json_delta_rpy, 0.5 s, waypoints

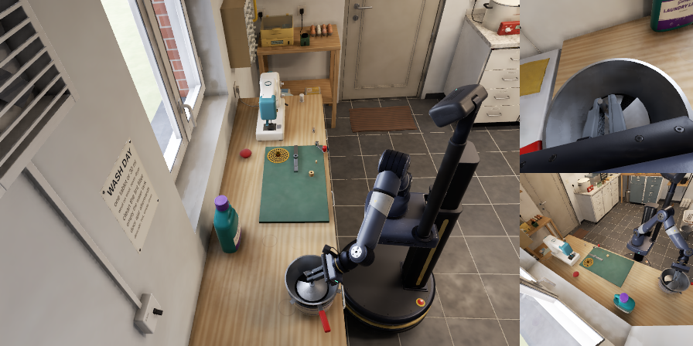R 415 490 154, 78 13 -61, 17 -99 0, 9. Base. Camera 374 1144 1371, 19 -69 -70, -98 -16 -10

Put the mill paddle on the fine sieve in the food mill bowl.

{"arm": {"position": {"x": -0.2, "y": -0.2, "z": 0.1}, "grip": 0.27}}
